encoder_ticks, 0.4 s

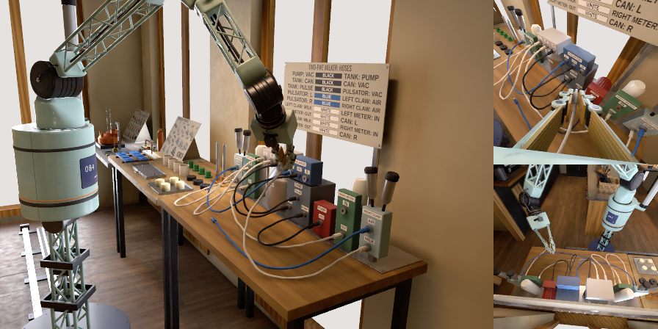R joints 21 55 88 -124 -58 46, 910 -91 315, 20 68 -71, 95 -30 -2, 14. Torso joints 335. Base. Camera 947 -1480 639, -12 96 -24, 99 13 2
2292,2669,3054,635,1388,2577,14,335,0,0,2048

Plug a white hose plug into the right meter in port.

2290,2701,3048,795,1516,2603,0,335,0,0,2048
